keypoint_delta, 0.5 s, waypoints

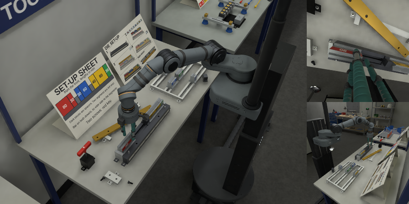R -113 1349 1031, 1 100 0, -47 0 88, 47. Base. Camera 2295, 0 73 68, 100 0 0

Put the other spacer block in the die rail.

R539454560496500492502500509 B500500500
